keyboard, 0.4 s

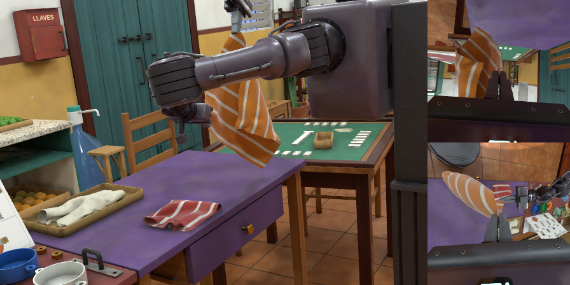R 63 48 1597, -21 85 -48, -39 -52 -76, 2. L -56 301 1466, 36 49 79, -91 -2 42, 2. Base. Camera 1341, -3 24 97, 99 11 0

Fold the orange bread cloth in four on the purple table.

R> d16 f7 w9 i9 q9 j5 x2 L> d1 r25 s18 k6 e1 j6 x1
